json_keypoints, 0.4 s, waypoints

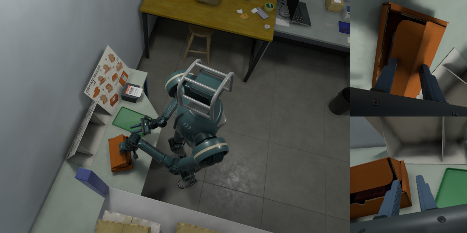R 378 -191 119, 94 -17 -29, -18 -98 -2, 26. L 469 -54 128, 39 -4 -92, 91 -11 39, 38. Base. Camera 408 484 1671, -20 -39 -90, -94 34 5
{"right": {"points": [265.1, -171.5, 154.2, 382.3, -168.6, 119.7, 374.1, -214.0, 118.8]}, "left": {"points": [421.5, -48.3, 238.3, 495.2, -56.7, 139.6, 441.9, -50.5, 116.5]}, "base": [0.0, 0.0, 0.000]}

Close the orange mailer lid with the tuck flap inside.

{"right": {"points": [227.0, -210.9, 181.7, 343.3, -206.5, 144.2, 335.8, -252.0, 144.1]}, "left": {"points": [378.6, -41.9, 190.5, 476.7, -54.4, 116.6, 432.8, -49.4, 79.9]}, "base": [0.0, 0.1, 0.000]}
